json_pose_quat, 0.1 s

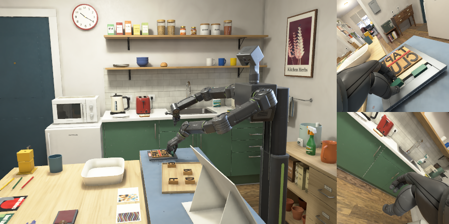R 455 -682 93, -4 -13 -99, -25 -96 14, 38, tips 13 14 104, 20 64 105, 5 64 105, -9 34 55, -18 33 50. L 587 -50 40, 0 -16 -99, -100 2 -1, 8, tips 12 -29 104, 19 -50 105, 5 -50 105, -8 -36 47, -18 -35 43. Base. Camera 877 1715 610, -15 -98 -16, -99 15 -1
{"right": {"position": [0.455, -0.682, 0.093], "rotation": [0.069, 0.989, -0.129, -0.011], "gripper": 0.038, "thumb": [0.013, 0.014, 0.104], "index": [0.020, 0.064, 0.105], "middle": [0.005, 0.064, 0.105], "ring": [-0.009, 0.034, 0.055], "little": [-0.018, 0.033, 0.050]}, "left": {"position": [0.587, -0.050, 0.040], "rotation": [0.054, 0.696, -0.714, 0.058], "gripper": 0.008, "thumb": [0.012, -0.029, 0.104], "index": [0.019, -0.050, 0.105], "middle": [0.005, -0.050, 0.105], "ring": [-0.008, -0.036, 0.047], "little": [-0.018, -0.035, 0.043]}, "base": [0.000, 0.000, 0.000]}

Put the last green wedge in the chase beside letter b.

{"right": {"thumb": [0.013, 0.013, 0.105]}, "left": {"position": [0.587, -0.047, 0.038], "rotation": [0.051, 0.696, -0.714, 0.054], "gripper": 0.000, "thumb": [0.014, -0.049, 0.096], "index": [0.018, -0.040, 0.101], "middle": [0.004, -0.040, 0.101], "ring": [-0.008, -0.035, 0.048]}}
